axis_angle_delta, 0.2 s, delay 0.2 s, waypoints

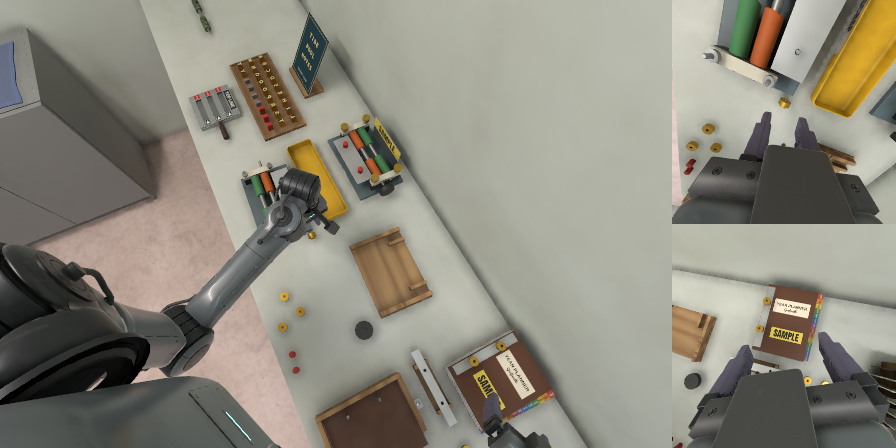R 331 -300 202, 57 0 -82, 0 -100 0, 94. L 387 297 99, 0 -1 -100, 98 -20 0, 36. Base. Head 42 69. Camera 202 37 902, 27 24 -93, 66 -75 0

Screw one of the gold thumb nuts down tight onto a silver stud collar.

right position: 0.0 0.0 -0.1
left position: 0.3 -0.4 -5.5; rotation: 0.02 -0.01 -1.00 15.3
base: 0.0 0.0 -0.1
